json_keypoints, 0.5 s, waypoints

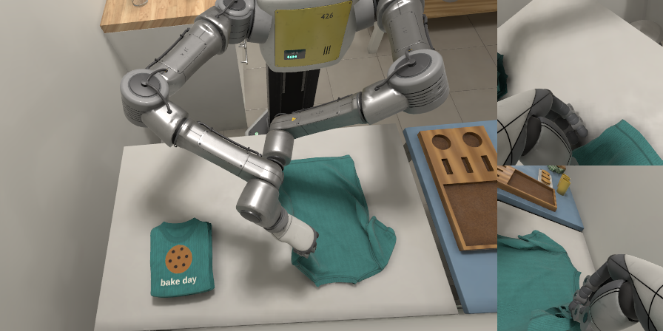R 703 -116 127, 0 0 -100, 57 82 0, 0, tips 20 55 130, 25 62 136, 6 58 134, -11 55 132. L 476 -161 34, 0 42 -91, 0 91 42, 38, tips 14 -24 134, 25 -78 135, 6 -78 136, -11 -78 131. Base. Camera 868 -202 938, -45 -4 -89, 8 99 -8
{"right": {"points": [703.3, -116.6, 247.5, 697.4, -124.6, 127.5, 708.9, -108.2, 127.5], "thumb": [19.7, 55.2, 130.0], "index": [24.7, 61.7, 135.6], "middle": [6.1, 58.1, 134.4], "ring": [-11.1, 54.9, 131.6]}, "left": {"points": [477.0, -210.9, 143.2, 476.3, -134.4, 46.4, 476.5, -187.0, 22.1], "thumb": [14.1, -23.6, 134.0], "index": [25.1, -78.0, 135.4], "middle": [6.1, -77.5, 135.5], "ring": [-11.4, -78.5, 131.5]}, "base": [0.0, 0.0, 0.000]}

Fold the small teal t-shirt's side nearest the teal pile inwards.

{"right": {"points": [702.9, -116.2, 247.9, 697.3, -124.3, 127.9, 708.6, -107.9, 127.9], "thumb": [22.7, 84.5, 110.7], "index": [20.6, 35.3, 122.7], "middle": [5.6, 48.0, 128.9], "ring": [-11.2, 55.2, 131.6]}, "left": {"points": [468.4, -190.2, 138.8, 468.2, -113.1, 42.4, 468.5, -165.9, 17.8], "thumb": [13.8, -23.0, 133.8], "middle": [6.1, -77.7, 135.6], "ring": [-11.3, -78.8, 131.3]}}
